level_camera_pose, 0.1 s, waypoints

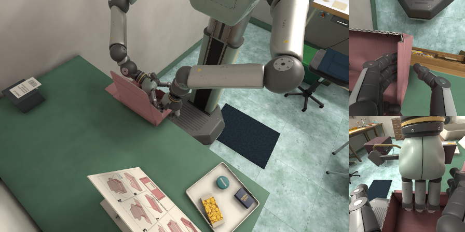R 27 696 542, 83 34 -45, -48 2 -87, 126, tips 0 -92 135, 23 90 136, 0 90 136, -23 92 135. L 15 761 519, -20 97 14, 78 24 -57, 26, tips 0 23 145, 23 -21 147, 0 -21 147, -23 -20 147. Base. Camera 1577, 6 84 54, 100 -7 0
R507674386583534455452502413126t500500500i500500500m500500500r500500500 L504690380480597514578524443026t500500500i500500500m500500500r500500500 B500500500

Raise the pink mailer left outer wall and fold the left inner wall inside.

R506672386584533456453502412126t500499499r500499501 Lm500501500r500499500 B501500500
